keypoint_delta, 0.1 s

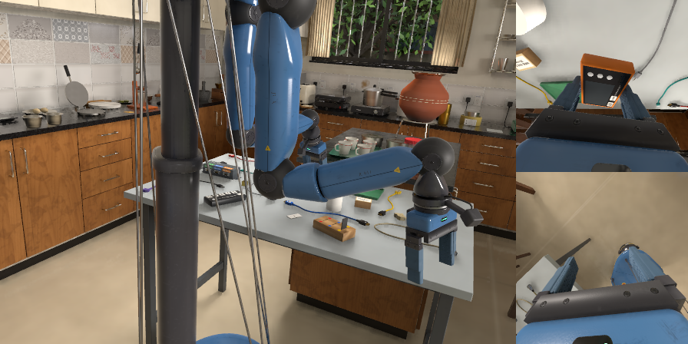R 371 392 693, 16 98 -6, -82 11 -56, 94. L 263 448 1522, 26 93 26, -71 0 71, 70. Base. Camera 556, 2 30 95, 100 -6 0

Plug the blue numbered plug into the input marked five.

R500500500 L496531481509501492494500506 B500500500
